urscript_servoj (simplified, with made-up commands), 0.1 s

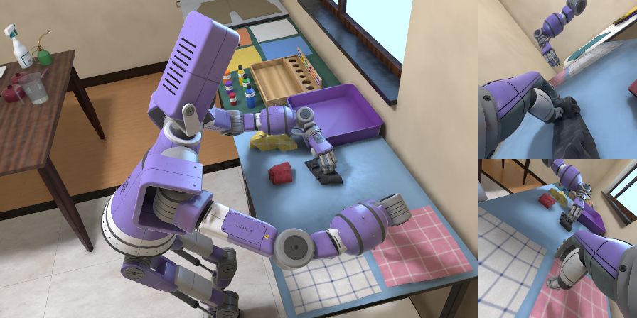R joints 93 25 -58 55 96 -83 -78, 585 -108 854, 0 0 -100, -17 99 0, 48, tips 15 15 124, 21 78 126, 4 79 125, -12 79 122. L joints 51 40 -18 73 106 -70 -83, 527 221 800, 17 -42 -89, -27 85 -46, 2, tips 15 -40 122, 21 -58 124, 4 -57 125, -13 -54 122. Torso joints 405. Base. Camera 302 -881 1876, -6 75 -66, 99 -3 -13
right: servoj([1.6155, 0.4305, -1.0201, 0.9616, 1.6705, -1.4546, -1.3582])
right: rq_move(128)
right: set_thumb([0.015, 0.015, 0.124])
right: set_index([0.021, 0.078, 0.126])
right: set_middle([0.004, 0.079, 0.125])
right: set_ring([-0.012, 0.079, 0.122])
left: servoj([0.8958, 0.6998, -0.3098, 1.2757, 1.8495, -1.2272, -1.4522])
left: rq_move(249)
left: set_thumb([0.015, -0.040, 0.122])
left: set_index([0.021, -0.058, 0.124])
left: set_middle([0.004, -0.057, 0.125])
left: set_ring([-0.013, -0.054, 0.122])
set_torso([0.405])
set_base([0.000, 0.000, 0.0000])

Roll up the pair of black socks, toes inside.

right: servoj([1.6154, 0.4308, -1.0201, 0.9625, 1.6704, -1.4545, -1.3577])
right: rq_move(127)
left: servoj([0.8753, 0.6964, -0.2958, 1.2766, 1.8566, -1.2107, -1.4646])
left: rq_move(255)
left: set_thumb([0.016, -0.046, 0.121])
left: set_index([0.021, -0.053, 0.123])
left: set_middle([0.004, -0.056, 0.124])
set_base([0.000, 0.000, -0.0001])
